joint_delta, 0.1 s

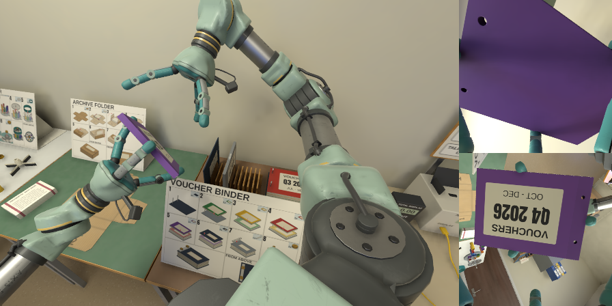R joints 80 62 -43 94 -100 128 74, 439 -290 490, -2 68 -73, -28 70 66, 142, tips 0 -109 127, 95 55 129, -96 55 129. L joints 62 8 -77 85 -3 40 64, 437 -229 442, -19 -90 40, -28 -34 -89, 142, tips 0 91 140, 77 -44 141, -81 -47 139. Torso joints 480. Base. Head -49 40. Camera 83 -67 725, 50 -57 -65, -75 -66 0

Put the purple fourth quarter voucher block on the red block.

R424530564508563436581500t500499500i500500500m499500500 L431478547540606484566500t498477508i491506504m522521510
